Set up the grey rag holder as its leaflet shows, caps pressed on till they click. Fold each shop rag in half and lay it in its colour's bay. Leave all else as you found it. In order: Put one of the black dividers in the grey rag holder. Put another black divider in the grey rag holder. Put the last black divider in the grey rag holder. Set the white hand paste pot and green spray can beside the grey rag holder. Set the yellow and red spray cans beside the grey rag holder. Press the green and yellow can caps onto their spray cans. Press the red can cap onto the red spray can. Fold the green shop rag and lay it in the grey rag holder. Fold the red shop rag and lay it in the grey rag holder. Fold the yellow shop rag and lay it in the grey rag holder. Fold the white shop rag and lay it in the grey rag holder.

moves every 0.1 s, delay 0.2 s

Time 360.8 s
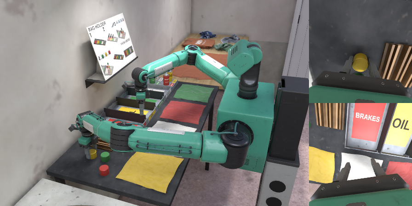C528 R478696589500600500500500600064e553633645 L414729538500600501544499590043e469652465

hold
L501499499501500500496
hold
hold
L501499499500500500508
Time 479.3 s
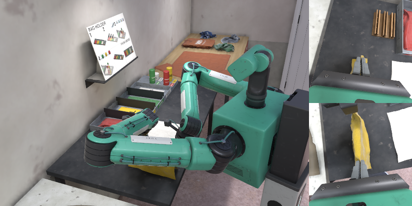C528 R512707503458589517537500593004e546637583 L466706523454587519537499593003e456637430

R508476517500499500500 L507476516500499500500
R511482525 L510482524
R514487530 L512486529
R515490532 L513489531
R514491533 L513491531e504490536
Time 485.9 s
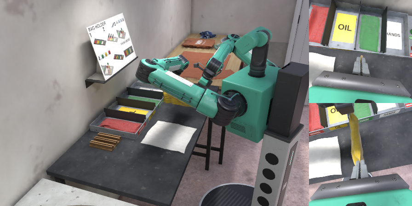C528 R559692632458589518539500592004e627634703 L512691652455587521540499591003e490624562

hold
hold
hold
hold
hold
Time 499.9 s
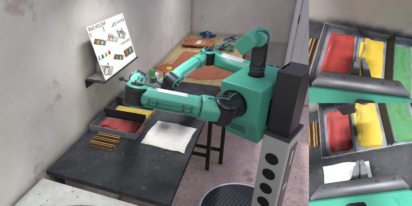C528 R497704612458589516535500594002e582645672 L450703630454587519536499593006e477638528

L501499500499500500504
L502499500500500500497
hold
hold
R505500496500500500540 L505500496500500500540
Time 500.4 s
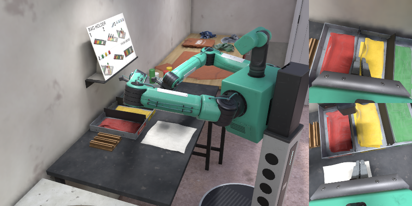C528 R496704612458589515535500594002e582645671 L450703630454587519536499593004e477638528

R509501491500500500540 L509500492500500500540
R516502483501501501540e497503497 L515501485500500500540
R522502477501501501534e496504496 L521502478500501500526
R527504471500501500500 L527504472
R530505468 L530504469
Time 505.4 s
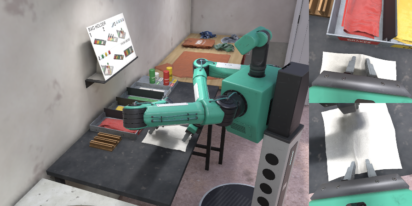C528 R537730570458589518539499592032e568656648 L490729590455587521541499591027e478650500

R502501501500500500497
L501499500500500501497
R501501501500500500497
L501500500500500500497
R501501500500500500497
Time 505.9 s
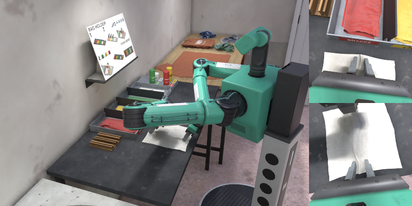C528 R537730570458589518539500592024e568656648 L490729590454586521541499591021e478650500

L501499500500500500497
R501501500500500499497
L501500500500500500497
R502501500500500500497
L501499500500500500497
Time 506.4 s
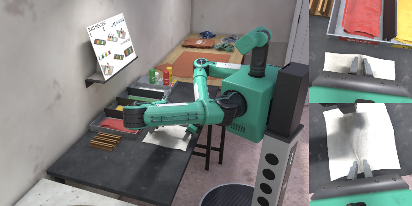C528 R537730570458589518539500592018e568656648 L490729590455587521541499591012e478650500

R502501501500500500497
L501500500500500500497
R502501501500500500497
L501499500500500500497
R502501501501500499497
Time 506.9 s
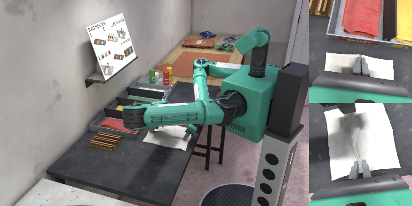C528 R537730570458589518539500592011e568656648 L490729590455587521541499591003e478650500

hold
R502501501500500500497 L501499500500500501509
hold
hold
hold
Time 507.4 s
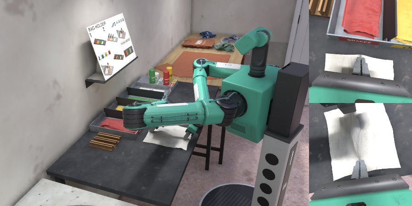C528 R537730569458589518539500592002e568656648 L490729590454586521541499591003e478650500

hold
R502501501501500499509
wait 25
R502501501500500500505 L501500500500500500505
hold
hold
R502500501 L501499500
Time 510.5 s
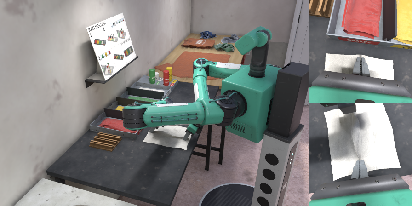C528 R537730569458589518539500592003e568656648 L490729590454586521541499591002e478650500

R502498501 L501497500
R501495501 L501494500500499500500
R501490500 L502489500
R502485500 L502485499
R502480500500499500500 L502480499500499500500
R501477500e503492505 L502477500e502488497
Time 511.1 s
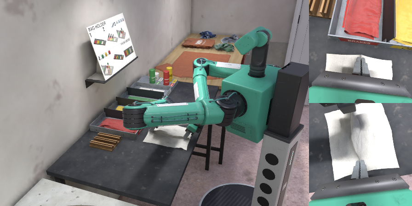C528 R537728570458589518539500592003e568655649 L490727590454587521540499592002e478649499

R501475500500499500500 L501475500500499500500
R501474501 L501474500500499500500
R502474500500499500500 L502474499
R502474500 L502474499500499500500
R502474500500499500500 L502474500500498500500
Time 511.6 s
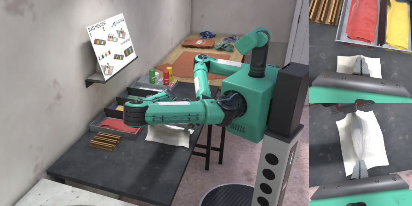C528 R537716570458589517537499593002e570649651 L490715590454587520538499592002e479644497

R502474501500499500500 L502474501e502488498
R502474504500499501500 L503474503500499500500e502487501
R504475507500499500500 L504475505e502487505
R506477512500499500500 L505477511499499500500
R508480517 L507479516
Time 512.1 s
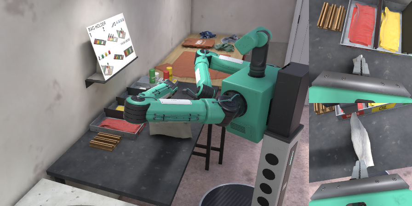C528 R537702570458589516536500593002e572642653 L491701590454587519537499593002e481638495

R509484520 L508484519
R509487520 L508487519
R508490517 L507489516
R506492514 L506491512501500500500
R505494509 L504494508
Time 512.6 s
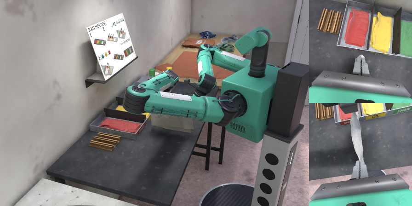C528 R540693579458589516535500594002e577637662 L493692598454587518536500593002e480631505

R503496506 L503496505
R502498503
R502499501
L502499500
hold
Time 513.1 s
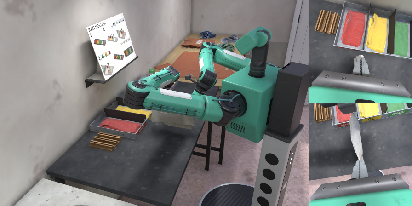C528 R542690584458589516535500594002e581636666 L495689602454587519536499593002e480630509

hold
hold
hold
hold
hold
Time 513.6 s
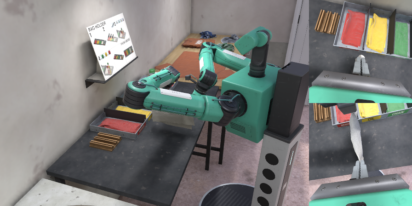C528 R542690584458589516535500594002e581636666 L495689602454587519536499593002e480630509

hold
hold
hold
hold
hold
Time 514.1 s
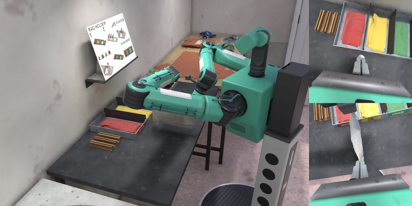C528 R542690584458589516535500594002e581636666 L495689602454587519536499593002e480630509

hold
hold
hold
hold
hold
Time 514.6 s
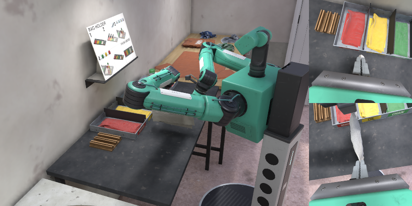C528 R542690584458589516535500594002e581636666 L495689602454587519536499593002e480630509

hold
hold
hold
hold
B501498500
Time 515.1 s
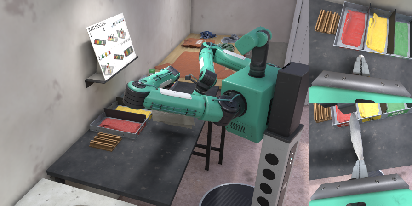C528 R542690584458589516535500594002e581636666 L495689602454587519536499593002e480630509

B504491500
L502500501 B509479500
B515468500
B519458500
B522450501
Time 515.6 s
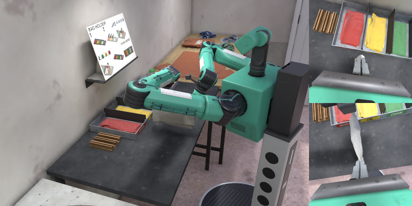C528 R543690587458589517535499594002e582636671 L496689606455587519536498593002e481630514

B525445501
B526442501
B526442500
B525444500
B524448500
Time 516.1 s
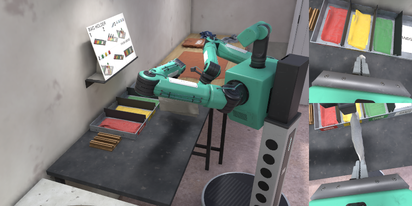C528 R553690616458589516535500594002e592636699 L506689634454587519536499593002e491630542

B520455500
B516464500
B512474500
B507485500
L500499498
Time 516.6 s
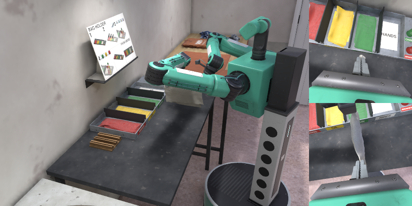C528 R563690644458589516535500594002e601636725 L516689662454587518536499593002e501630568

hold
hold
hold
hold
hold
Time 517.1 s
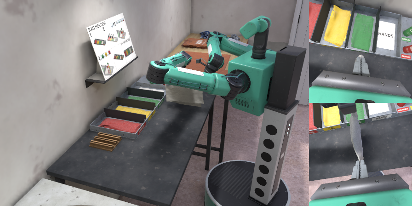C528 R564690646458589516535499594002e602635729 L517689665454587519536499593002e502630572

hold
hold
hold
hold
hold
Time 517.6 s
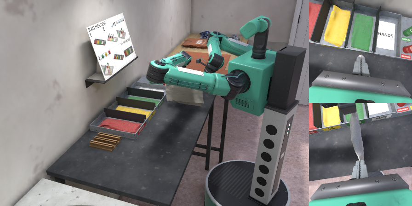C528 R564690647458589516535500594002e602636729 L517689665454587519536499593002e502630572

hold
hold
hold
hold
hold
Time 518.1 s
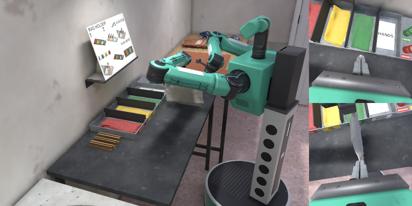C528 R564690647458589516535500594002e602636729 L517689665454587519536499593002e502630572

hold
hold
hold
hold
hold
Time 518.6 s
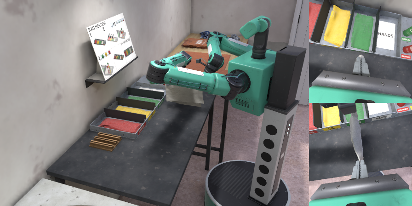C528 R564690647458589516535500594002e602636729 L517689665454587519536499593002e502630572

hold
hold
hold
hold
hold
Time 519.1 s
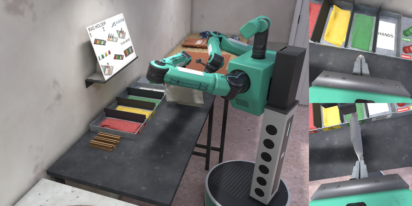C528 R564690647458589516535500594002e602636729 L517689665454587519536499593002e502630572

hold
hold
R499499503 L499499502
R495499506 L495499506
R490500510500500501500 L490499511500500501500
R485500515 L485499515501500502500
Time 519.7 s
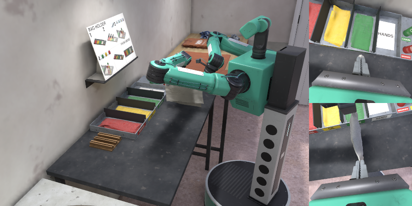C528 R563690647458589516535500594002e603636730 L517689665454587519536499593002e502630572

R480499520500500501500 L480500519501500502500
R476499523501500502500 L476500523501500502500e499501512
R473499525 L473499525501500502500e500499515
R472500526501500502500 L472499525501500503500
R470500525 L470500524502500503500
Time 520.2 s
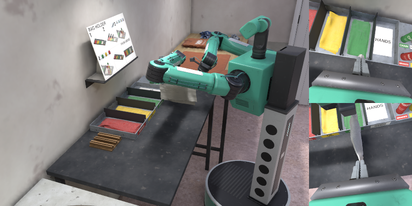C528 R553690656456588516535500594002e606637735 L506690674452586519536499593002e501631577

R469500523501500502500 L470501523502500503500
R469499521501500502500 L468502520502500504500
R469499519501500502500 L468503519502500505500e499505512
R468500518500500503500 L468504518502500505500e500503512
R468500518501500503500 L468503517502500505500e500504513
